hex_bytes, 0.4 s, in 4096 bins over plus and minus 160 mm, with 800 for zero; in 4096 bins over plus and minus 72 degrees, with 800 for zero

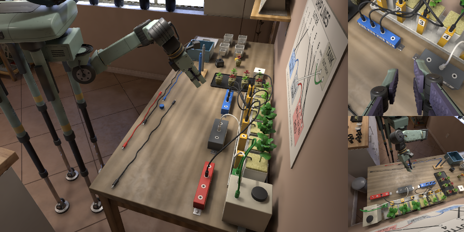R 89 490 832, 55 82 14, 27 -1 -96, 21. Base. Camera 724, -1 63 78, 100 1 0

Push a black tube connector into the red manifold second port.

28397E67A86B61A723D38800800800
